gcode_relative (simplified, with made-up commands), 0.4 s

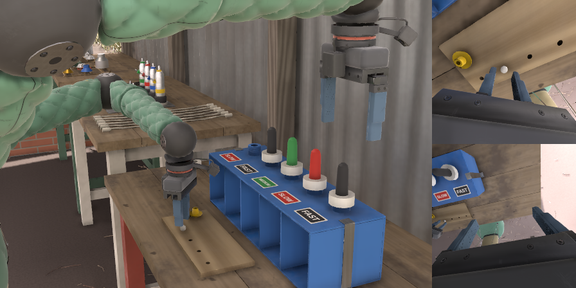R 721 -440 399, 0 0 -100, 0 -100 0, 110. L 594 62 46, 0 0 -100, -64 -77 0, 32. Base. Camera 237 -1101 611, 35 89 -29, 93 -37 -2

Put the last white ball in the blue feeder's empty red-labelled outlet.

T1 G91 G1 X0.3 Y0.0 Z-0.2
T2 G91 G1 X-0.1 Y0.0 Z-16.8
